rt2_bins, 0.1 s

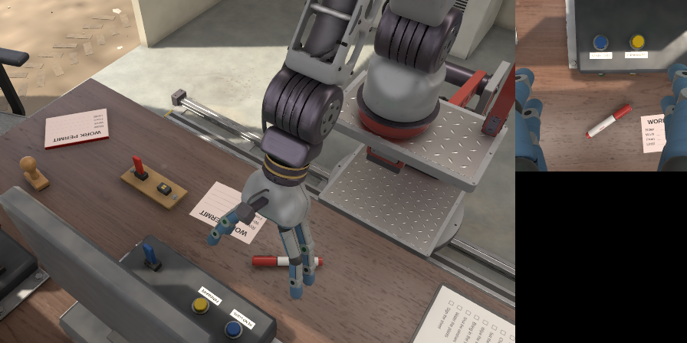R 811 6 191, 35 0 -94, 1 -100 0, 126, tips 18 -75 146, 18 75 147, -18 74 147, -18 -75 147. Camera 1105 219 802, -53 -39 -75, -59 80 0

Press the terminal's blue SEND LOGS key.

0 122 128 131 128 129 128 0 128 128 128 128 128 128 128 128 128 128 128 128
